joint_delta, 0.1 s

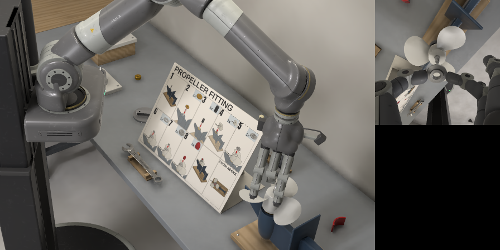R joints -3 44 -44 81 8 79 48, 634 -266 276, 0 -2 -100, -41 -91 2, 31, tips 0 -30 158, 30 95 176, 0 25 160, -30 95 176. Torso joints 823. Base. Camera 318 -1370 1308, 6 78 -62, 100 -3 5

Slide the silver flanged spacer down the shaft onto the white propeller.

R502505503501510488502486t500507497i500500500m500489495r500501500 B500500500
